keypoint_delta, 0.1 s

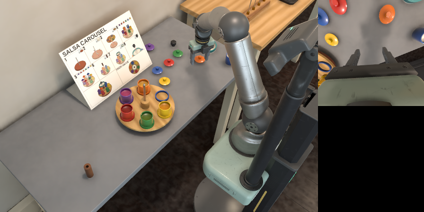R 202 1094 1173, 0 100 0, 91 0 41, 68. Base. Camera 1203, 0 78 63, 100 0 0

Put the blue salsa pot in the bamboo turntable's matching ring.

R546507525499501509505499491 B500500500
